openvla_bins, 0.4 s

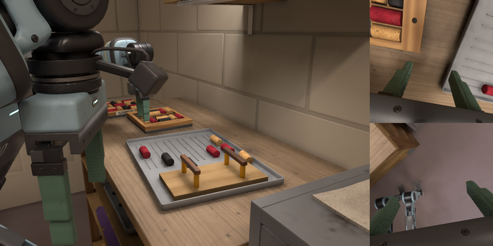R -112 81 338, 2 95 30, 3 30 -95, 110. L -143 -27 1061, 2 95 30, 40 27 -88, 60. Base. Camera 369, -2 -95 -30

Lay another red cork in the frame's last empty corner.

128 128 128 128 128 128 255 138 151 55 128 132 128 140 128 128 128
